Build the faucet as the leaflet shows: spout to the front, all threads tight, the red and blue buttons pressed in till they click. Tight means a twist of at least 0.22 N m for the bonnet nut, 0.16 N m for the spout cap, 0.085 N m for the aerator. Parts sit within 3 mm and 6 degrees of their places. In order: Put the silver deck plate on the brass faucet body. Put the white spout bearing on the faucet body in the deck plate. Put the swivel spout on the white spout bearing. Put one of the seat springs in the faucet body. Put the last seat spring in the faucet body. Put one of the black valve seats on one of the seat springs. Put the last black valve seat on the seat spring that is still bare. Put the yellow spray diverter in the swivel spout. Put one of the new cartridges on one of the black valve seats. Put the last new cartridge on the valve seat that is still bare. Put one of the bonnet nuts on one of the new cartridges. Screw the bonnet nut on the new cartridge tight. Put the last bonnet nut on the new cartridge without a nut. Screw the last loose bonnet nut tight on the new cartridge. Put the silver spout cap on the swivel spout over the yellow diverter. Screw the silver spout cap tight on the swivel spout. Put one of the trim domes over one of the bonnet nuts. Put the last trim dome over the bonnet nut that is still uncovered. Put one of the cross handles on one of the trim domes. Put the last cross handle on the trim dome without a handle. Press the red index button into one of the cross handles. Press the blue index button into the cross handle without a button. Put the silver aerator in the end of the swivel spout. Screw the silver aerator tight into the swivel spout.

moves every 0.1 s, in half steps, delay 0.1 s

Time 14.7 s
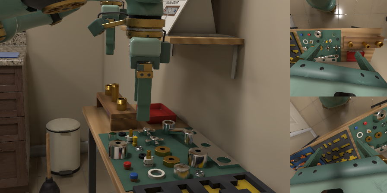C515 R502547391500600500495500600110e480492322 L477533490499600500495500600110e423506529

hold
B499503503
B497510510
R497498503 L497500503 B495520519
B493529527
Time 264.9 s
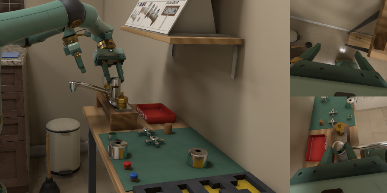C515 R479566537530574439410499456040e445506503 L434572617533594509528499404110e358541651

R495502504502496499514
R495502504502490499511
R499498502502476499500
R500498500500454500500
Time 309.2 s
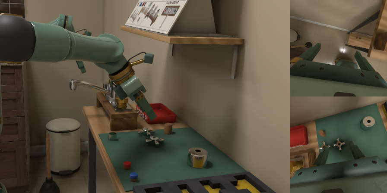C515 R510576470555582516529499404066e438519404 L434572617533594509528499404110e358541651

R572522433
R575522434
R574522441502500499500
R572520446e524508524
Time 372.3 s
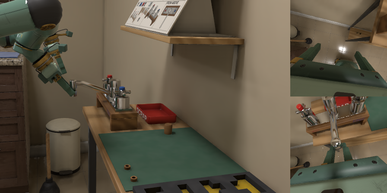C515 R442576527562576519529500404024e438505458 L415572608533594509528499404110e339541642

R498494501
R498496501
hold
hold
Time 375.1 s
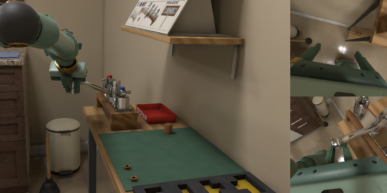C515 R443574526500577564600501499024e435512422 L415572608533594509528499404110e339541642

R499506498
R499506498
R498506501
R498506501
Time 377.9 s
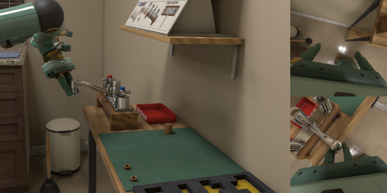C515 R443577527555582482469500405025e435508475 L414572608533594509528499404110e339541643

R501498502501384502500
R501498502501384502500
R501500502501384502500
R498500501501384502500
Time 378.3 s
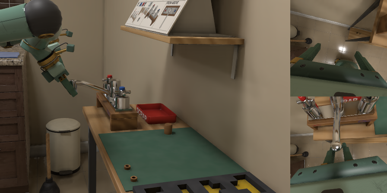C515 R443577527547583530554499416025e440509450 L415572608533594509528499404110e339541643

R498500501502388501500e483522399
R500500500502400501500
R500498500504422499514e490500465
R500498500504454499510
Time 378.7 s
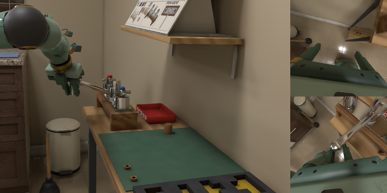C515 R442577527510583555598501481025e438514428 L415572608533594509528499404110e339541643

R502498499502488499500
R502498499500520500500
R500500500500548500500
R502500499499574498500
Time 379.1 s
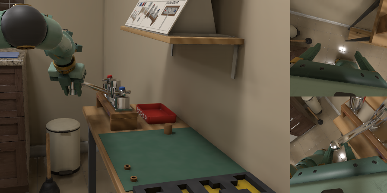C515 R443577527509583556598501482035e437514426 L415572608533594509528499404110e339541643

R502500499499592498500
R502498501499604498500
R502498499500614500500
R499500498499618498500
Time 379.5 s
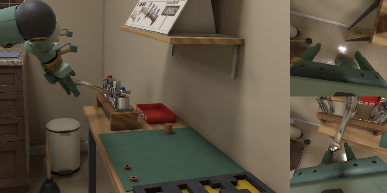C515 R443577527544583536563500422035e439511439 L415572608533594509528499404110e339541643

R499500498498620499500
R499498498498620499500
R497498497498618499500
R495500497498608501500
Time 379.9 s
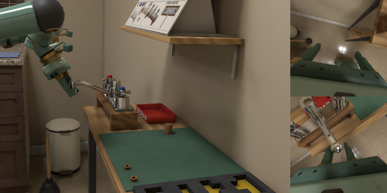C515 R444577527556582487478500402035e438508467 L415572608532594509528499404110e339541643

R493500498498594501465
R495498497498564501500
R498498499500532500500
R498500499500496500500
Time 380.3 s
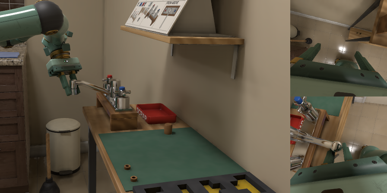C515 R443577527538582457426499432025e433510482 L415572608532594509528499404110e339541643

R499500498500462500500
R502498499500426500500
R500498500501398502500
R500498500501386502500
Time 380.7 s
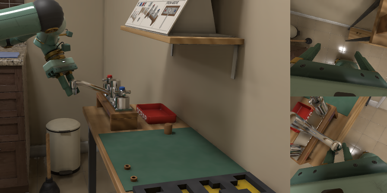C515 R443577527549582470448500414025e435508477 L415572608533594509528499404110e339541643

R498498501501384502500
R499498502500384500500
R499498502501382502500
R498498501501382502500e496530359
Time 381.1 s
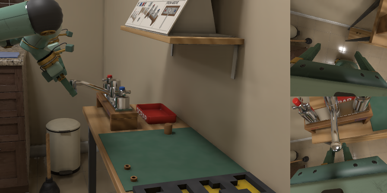C515 R443577527554582519534499406025e439508454 L415572608533594509528499404110e339541643

R498500499501384502500
R498500499501398502500
R498498501502414501500e487498456
R499498502504436499500
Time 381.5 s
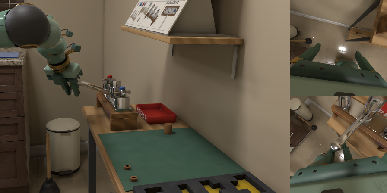C515 R443577527515583553596501472025e438513429 L415572608533594509528499404110e339541643

R501498502504462499500
R502498499502482499500
R502498499500494500500
hold
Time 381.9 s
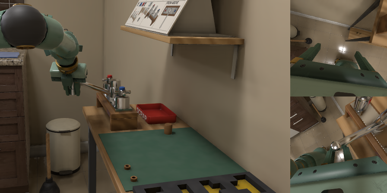C515 R443577527501582557600501498025e437514426 L415572608533594509528499404110e339541643

hold
hold
R498496501501502498515
R498494501501508498510
R499496498502526499500
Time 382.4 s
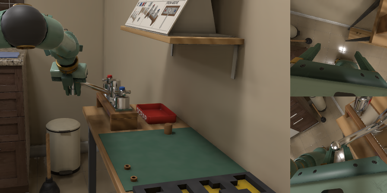C515 R443576527501582557600500498039e437513426 L415572608533594509528499404110e339541643

R499500498500544500500
R500502500500566500500
R502500499500586500500
R500498500500600500500
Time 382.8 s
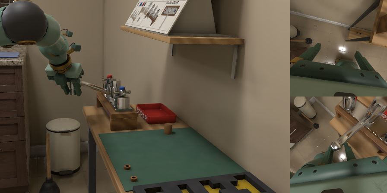C515 R443577527520582554594500466035e437511429 L415572608533594509528499404110e339541643

R500498500500610500500
R500498500499616498500
R499498498499618498500
R499498496500618500500e480486633
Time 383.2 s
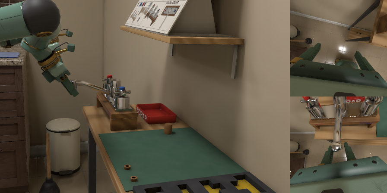C515 R443576527552582523540500408035e439508451 L415572608532594509528499404110e339541643

R497500497498618501500
R495500497498612501500
R493500498498600501500
R495500497498576501465
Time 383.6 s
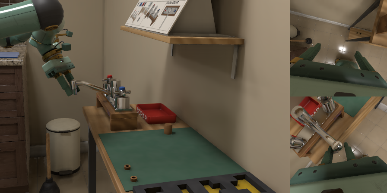C515 R443576527551582475455501411035e435507476 L415572608532594509528499404110e339541643

R498498499500544500500
R500498500500506500500
R499500498500470500500
R502500499500434500500
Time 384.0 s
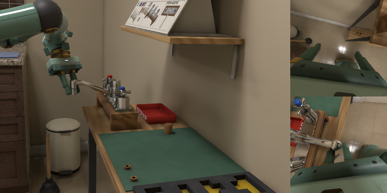C515 R443576527539582458426500432025e433509482 L415572608533594509528499404110e339541643

R502498501500404500500
R502498501500388500500
R502500501498384501500
R501498502499382502500
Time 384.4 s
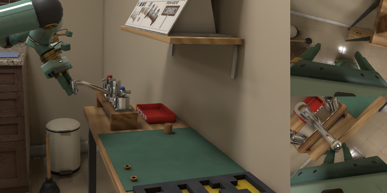C515 R443576527558581491483501401025e436505469 L414572608533594509528499404110e339541643

R501498502499382502500
R501500502500382500500
R501500502500384500500e490530374
R499498502500394500500
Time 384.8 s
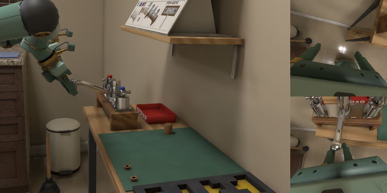C515 R443576527543582537566499425025e439509441 L415572608533594509528499404110e339541643

R499498502502410499500e486506446
R500498500502426499515e490494474
R501498502504452499510
R502498501
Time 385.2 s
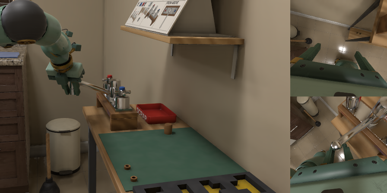C515 R442576527508583556599500486039e437511427 L415572608533594509528499404110e339541643

R502498499500514500500
R499500498500540500500
R500500500500566500500e506496521
R502498499500586500500
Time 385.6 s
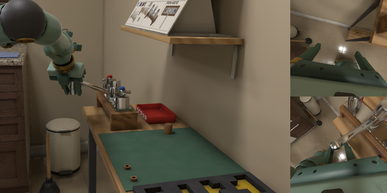C515 R443576527512582556598500480035e437510427 L415572608533594509528499404110e339541643

R502498499500600500500
R500498500500610500500e511472616
R500498500499616498500
R499498498499618498500
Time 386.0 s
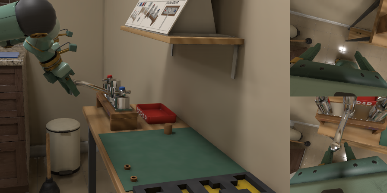C515 R443576527545582534559501420035e439507444 L415572608533594509528499404110e339541643

R499500498499618498500
R497500497498618501500
R495500497498612501500
R495498497498600501500
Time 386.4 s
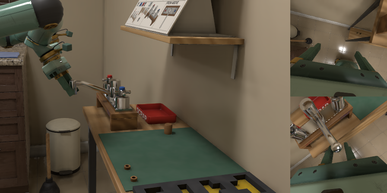C515 R444576527556582486474501403035e436505471 L415572608532594509528499404110e339541643

R496498499498574501465
R496500499500544500500
R498500499500506500500
R499500498500470500500
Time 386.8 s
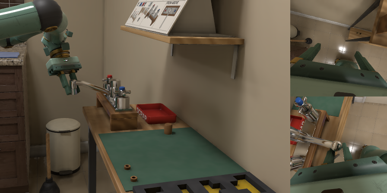C515 R443576527540582458427500431025e432508483 L415572608532594509528499404110e339541643

R501500498500436500500
R500498500500404500500
R501498502500386500500
R501498502498384501500
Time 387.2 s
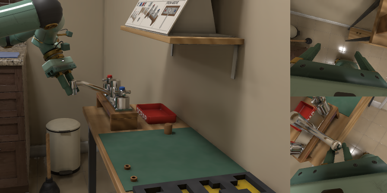C515 R443576527554581479462501407025e435505474 L414572608533594509528499404110e339541643

R501500502498384501500
R501498504499382502500
R499498502501382502500e501528360
R500500500500386500500
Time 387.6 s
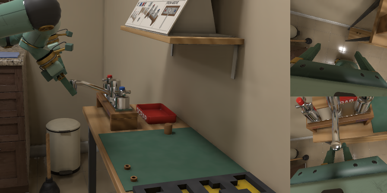C515 R443576527550582527548499412025e439506449 L415572608533594509528499404110e339541643

R498500501500394500500
R499500502502408499500e487508441
R500498500502426499500
R501496502502450499500e497500488
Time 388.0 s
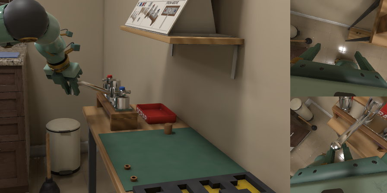C515 R442576527516582555596499473025e437510428 L415572608533594509528499404110e339541643

R501498502502472499500
hold
R500500500500496500500
hold
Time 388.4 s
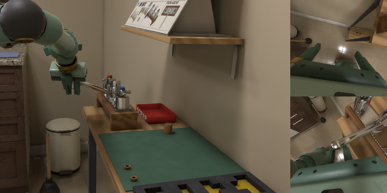C515 R443576527501582558600500498025e436510427 L415572608533594509528499404110e339541643

hold
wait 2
R500498500500502500514
R500498500501508502511
R500500500499526502500
